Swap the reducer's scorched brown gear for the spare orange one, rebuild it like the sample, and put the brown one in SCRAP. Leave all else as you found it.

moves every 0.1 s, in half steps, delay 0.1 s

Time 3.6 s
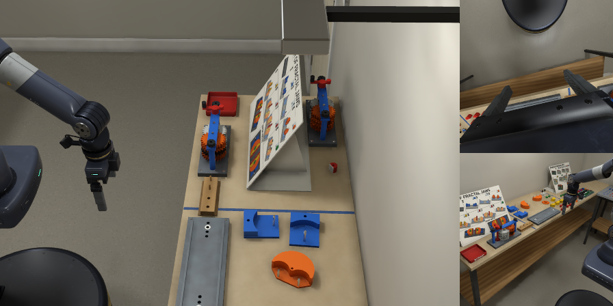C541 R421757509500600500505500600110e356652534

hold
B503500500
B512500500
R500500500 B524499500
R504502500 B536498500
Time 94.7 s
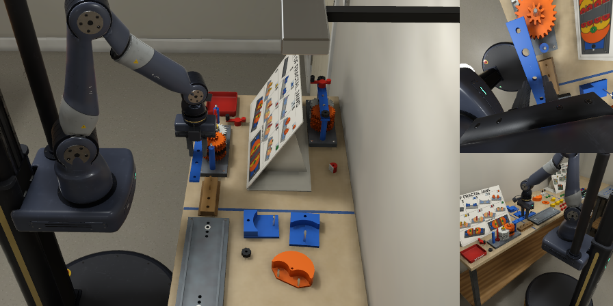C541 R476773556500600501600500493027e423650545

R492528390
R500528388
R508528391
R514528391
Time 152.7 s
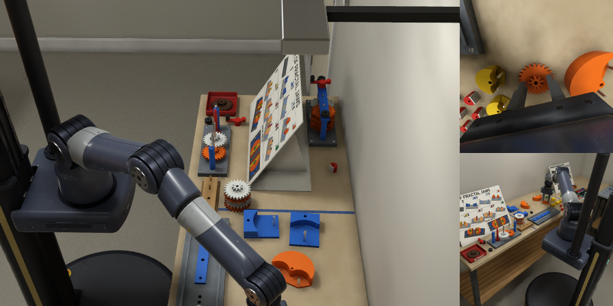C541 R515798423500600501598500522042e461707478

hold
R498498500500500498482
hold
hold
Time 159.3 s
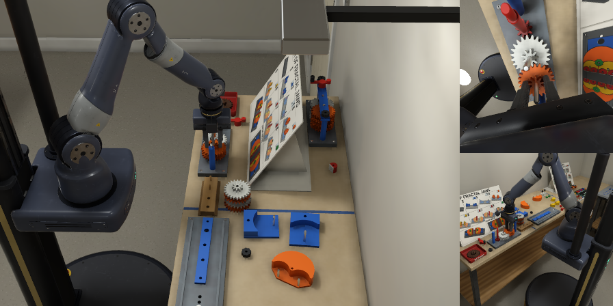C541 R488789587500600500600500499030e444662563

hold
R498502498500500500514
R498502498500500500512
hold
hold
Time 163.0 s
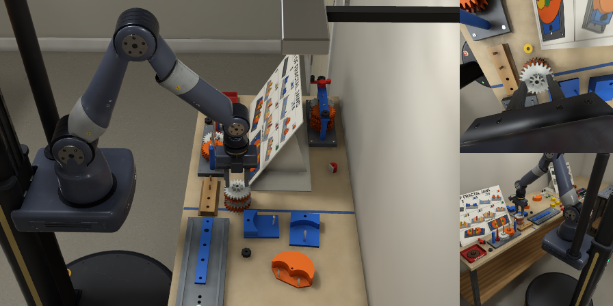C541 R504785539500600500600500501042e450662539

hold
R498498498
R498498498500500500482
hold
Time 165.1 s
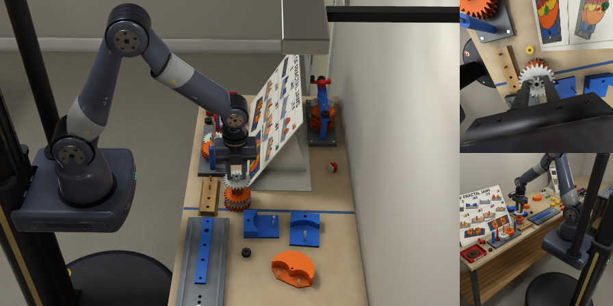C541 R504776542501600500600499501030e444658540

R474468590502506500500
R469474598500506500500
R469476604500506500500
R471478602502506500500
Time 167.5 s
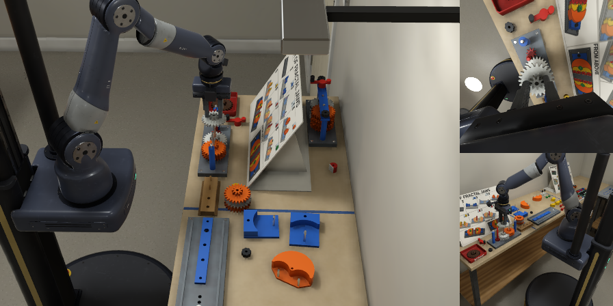C541 R489769600500600500599500488030e435657563

R498522496
R498526498
R498528498
R500528498
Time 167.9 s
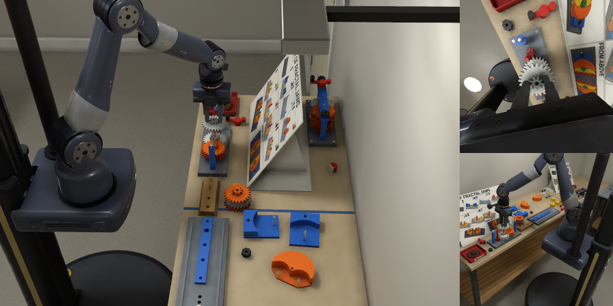C541 R489774599500600500599500488030e437658564

R500530498
R498534498
R498538498
R500532498
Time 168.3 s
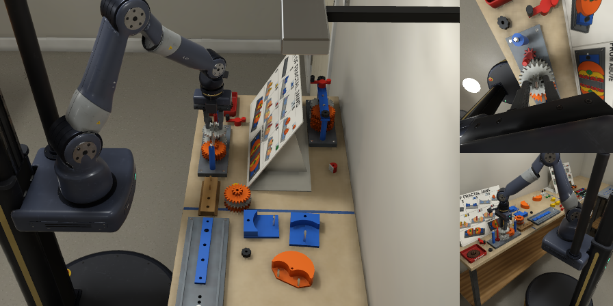C541 R489781599500600500599500488030e440661567

R500520498
hold
hold
R498502498500500502515
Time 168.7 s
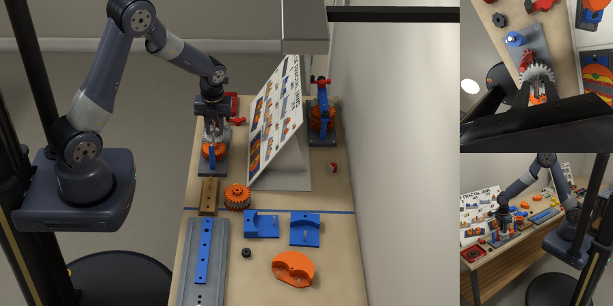C541 R489786600501600500599499488030e443663568

R498502498500500502512
hold
hold
R500494498
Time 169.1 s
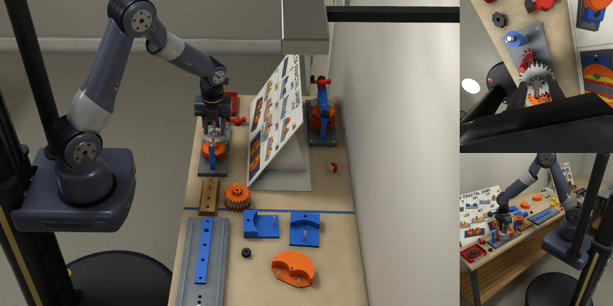C541 R489786600500600500599500488042e443663569

R500476498
R498458494
R496448478
R495454456500502500506
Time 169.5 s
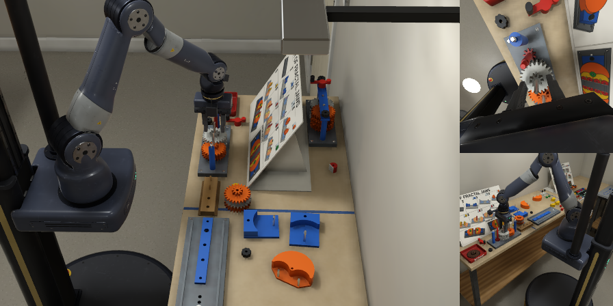C541 R489781599500600500599500488042e441661567

R491474426
R489494405500502500500
R493502396
R499502396500502500500
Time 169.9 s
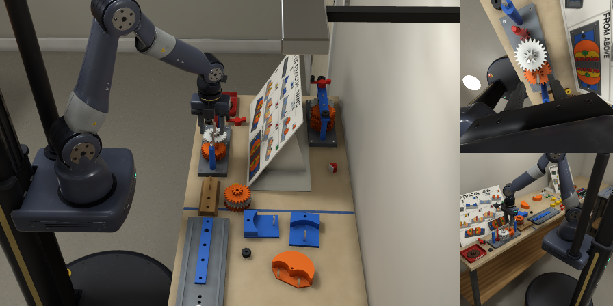C541 R487776585500600501599500487048e435656558

R511504397
R523504400498502500500
R537504405
R550504410498502498500
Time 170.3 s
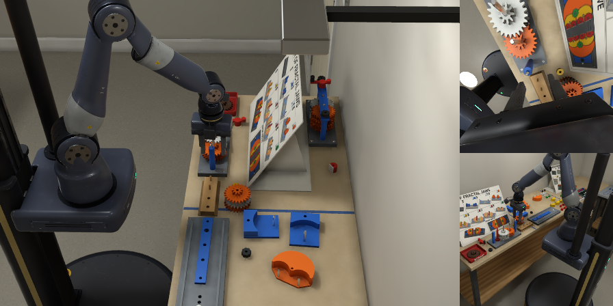C541 R489777563500600501599501485048e436654548

R558504412
R560508418498502500500
R548524437
R529538460
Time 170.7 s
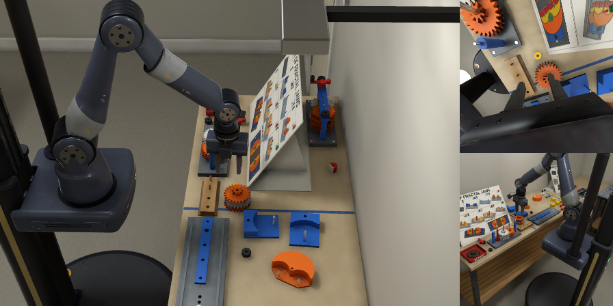C541 R500778545500600500599500484048e443657541

R515530481
hold
hold
hold
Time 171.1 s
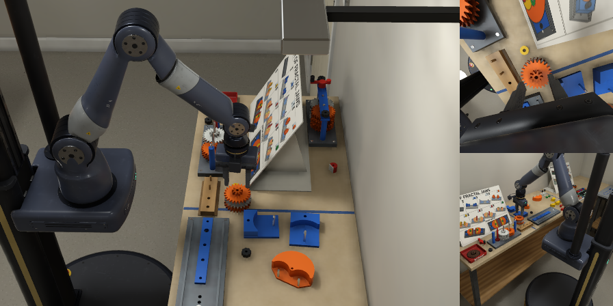C541 R504783539500600500599500484048e449661539

hold
hold
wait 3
R498518500502500500494
R498536502
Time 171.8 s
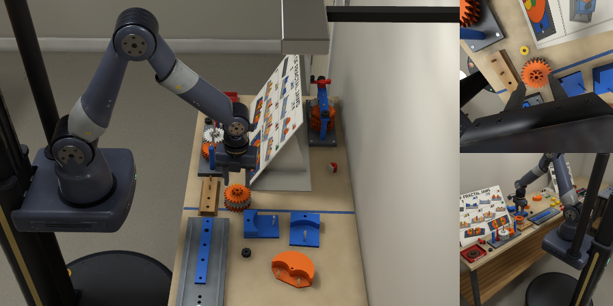C541 R504785539500600500599500484043e450662539

R498538500
R500526500
hold
R500502500
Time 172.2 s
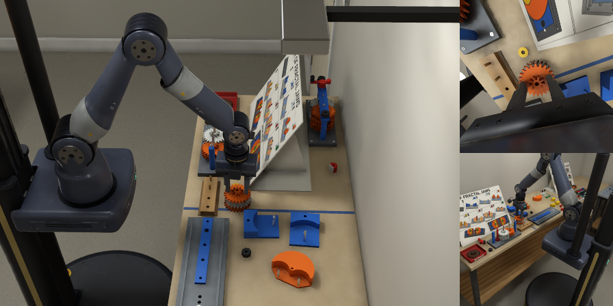C541 R504791540499600501599501484042e454664539

hold
R498500498500500498482
hold
hold
R498498500
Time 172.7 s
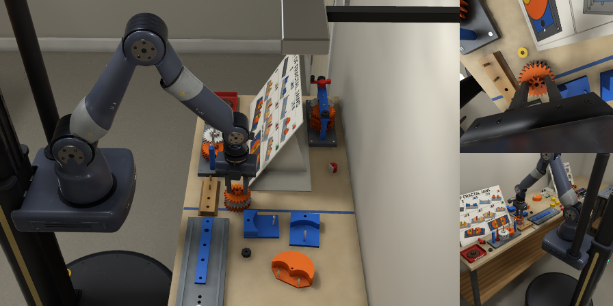C541 R504791540500600501599500484032e454664539

hold
hold
R498498498500500500490
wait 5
R500484500
R500468504
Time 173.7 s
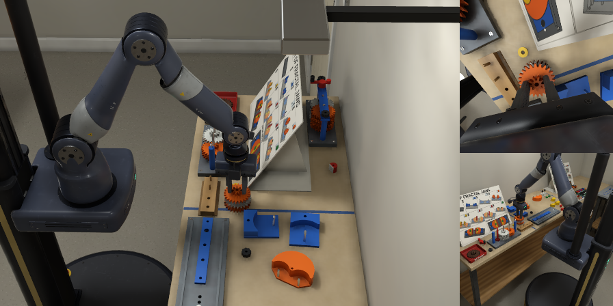C541 R504791540500600500599500484030e453664539

R501450520
R503440544
R507444574
R507456594
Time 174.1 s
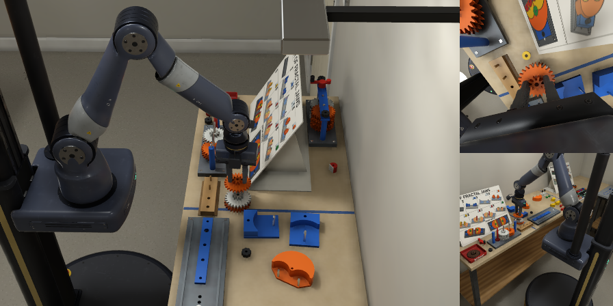C541 R505781544501600500599499484030e448660541

R497462600
R485462597
R466462591
R452464584
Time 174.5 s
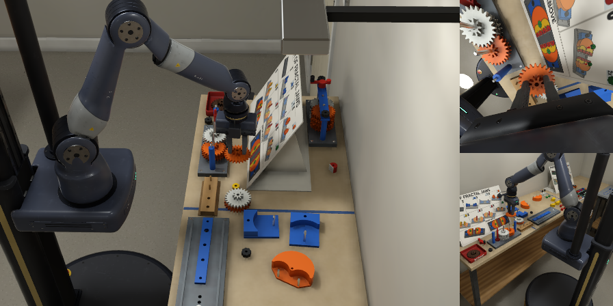C541 R504771567501600500599499484030e441657551

R435462579
R429468571
R442494552
R462518533
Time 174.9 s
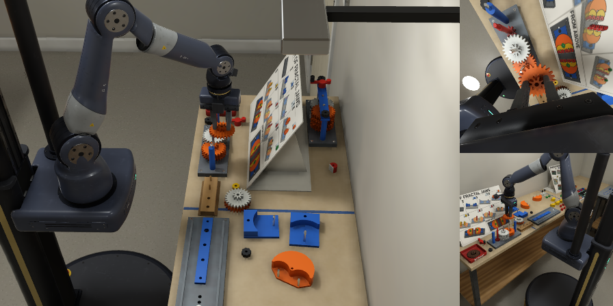C541 R491765584501600500599499484030e431654555

R481524515
R494516504
R498508498500500502500
hold
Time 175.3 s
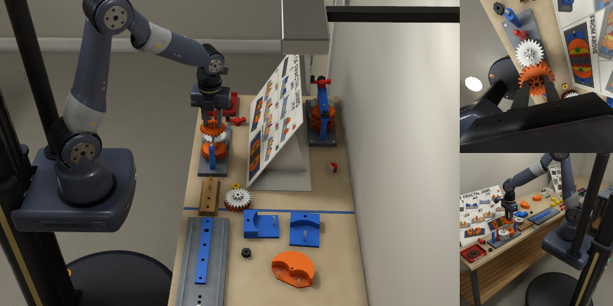C541 R488769587501600500599499484030e432654557

hold
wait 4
R500498496
hold
hold
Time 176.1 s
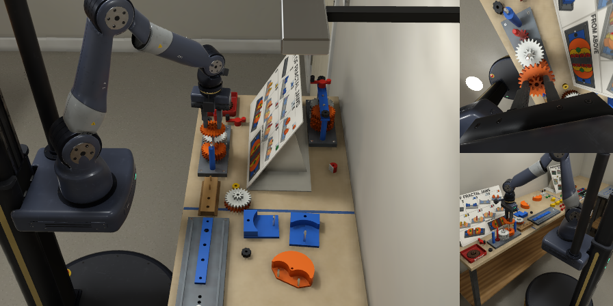C541 R488769587500600500599500484030e433654557

hold
R498504500
R498512500
R498520498
R498524498
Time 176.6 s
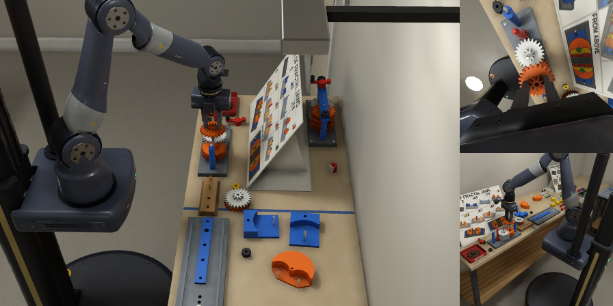C541 R488770587500600500599500484030e433655557

R498526498
R500524498
R500526498
R500526500
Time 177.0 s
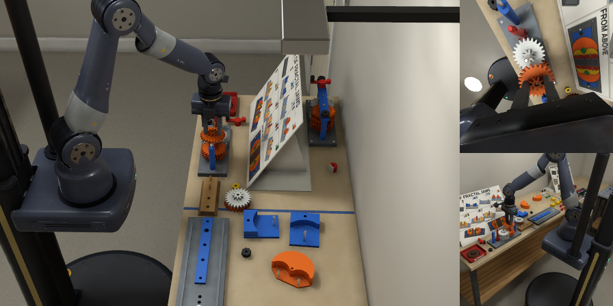C541 R488776587500600500599500484030e436657559

R498528498
R498530498
R498524498
R500514498
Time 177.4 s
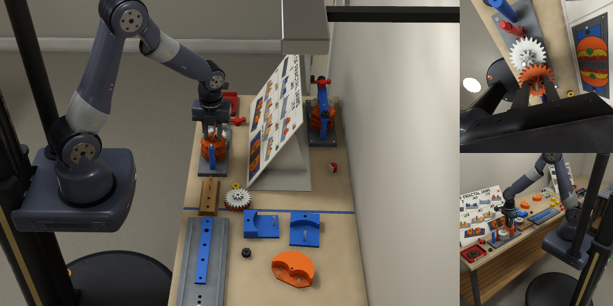C541 R488783587500600500599500484030e441660562

R500506498
hold
hold
R500498498
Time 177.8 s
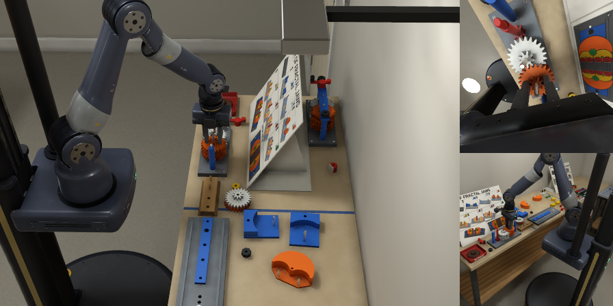C541 R488784587500600500599500484030e441660562

hold
hold
hold
R498500498500500500515
R498500498500500500512
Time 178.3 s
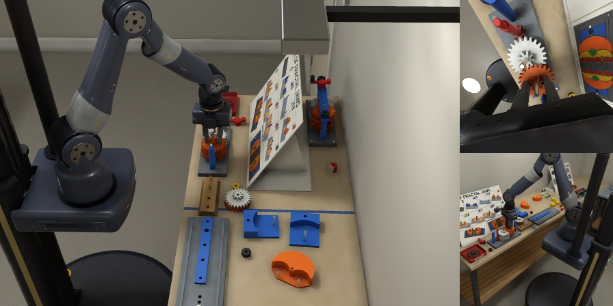C541 R488784587500600500599500484031e441660562

hold
R500498498
R500490498
R498472500
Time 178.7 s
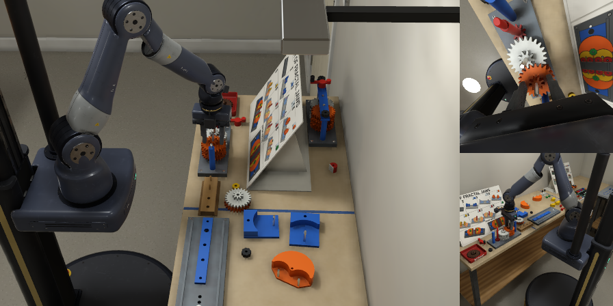C541 R488784587500600500599500484042e441660562

R497458492
R496454472500498498500
R494464444500496500506
R490488416500494500500
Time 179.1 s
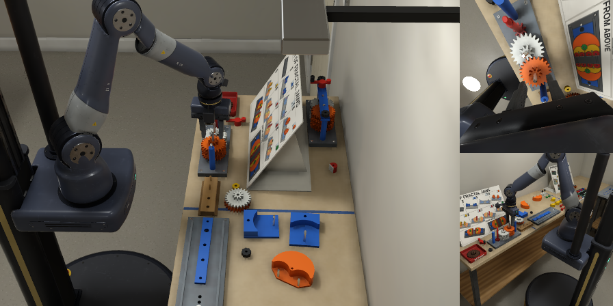C541 R487776583500600500599500485042e436656558

R493508400500492500500
R505516397500492500500
R519516400500492500500
R536516409500490500500
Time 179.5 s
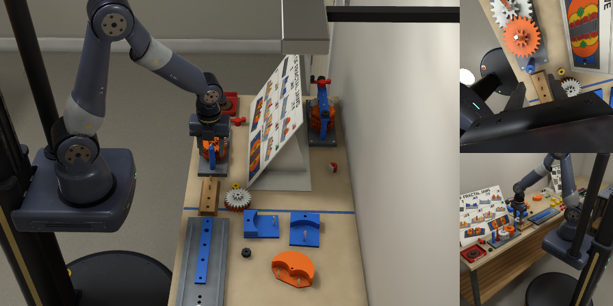C541 R487778563500600501600500490048e434654549

R552516414498490500500
R566516419498492498500
R567524429498492498500
R553538448
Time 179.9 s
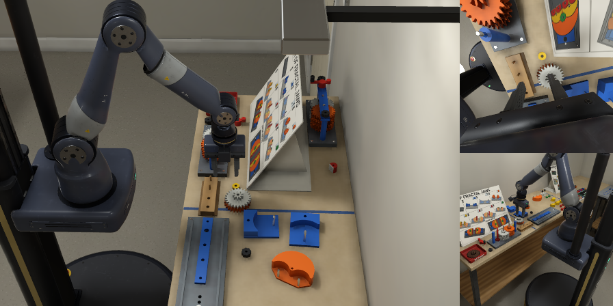C541 R500782543500600501600500498048e446659541

R532542470500496500500
R513526487
hold
R500498500
